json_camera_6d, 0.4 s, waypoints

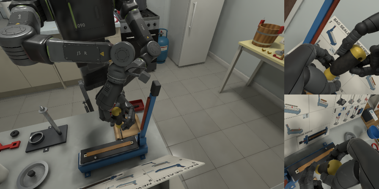R -91 75 518, 13 65 75, -68 61 -41, 25, tips 20 27 124, 23 67 125, 6 67 125, -10 43 56, -22 42 51. L -92 118 552, -29 78 -56, -95 -19 23, 29, tips 15 -25 124, 24 -69 125, 6 -69 126, -10 -40 66, -21 -39 59. Base. Camera 659, -1 -74 -68
{"right": {"position": [-0.091, 0.075, 0.518], "rotation": [0.718, 0.460, -0.522, -0.684, 0.605, -0.407], "gripper": 0.025, "thumb": [0.020, 0.027, 0.124], "index": [0.023, 0.067, 0.125], "middle": [0.006, 0.067, 0.125], "ring": [-0.010, 0.043, 0.056], "little": [-0.022, 0.042, 0.051]}, "left": {"position": [-0.092, 0.118, 0.552], "rotation": [-0.068, -0.599, -0.797, -0.954, -0.194, 0.227], "gripper": 0.029, "thumb": [0.015, -0.025, 0.124], "index": [0.024, -0.069, 0.125], "middle": [0.006, -0.069, 0.126], "ring": [-0.010, -0.040, 0.066], "little": [-0.021, -0.039, 0.059]}, "base": [0.000, 0.000, 0.000]}

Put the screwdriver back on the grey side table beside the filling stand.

{"right": {"position": [-0.092, 0.075, 0.516], "rotation": [0.718, 0.464, -0.518, -0.683, 0.611, -0.399], "gripper": 0.011, "thumb": [0.019, 0.055, 0.114], "index": [0.022, 0.052, 0.121], "middle": [0.006, 0.054, 0.120], "ring": [-0.010, 0.043, 0.055], "little": [-0.021, 0.041, 0.051]}, "left": {"position": [-0.090, 0.109, 0.554], "rotation": [-0.072, -0.593, -0.802, -0.952, -0.200, 0.233], "gripper": 0.030, "thumb": [0.015, -0.025, 0.124], "index": [0.024, -0.068, 0.125], "middle": [0.006, -0.069, 0.126], "ring": [-0.010, -0.040, 0.066], "little": [-0.021, -0.039, 0.059]}, "base": [0.000, 0.000, 0.000]}
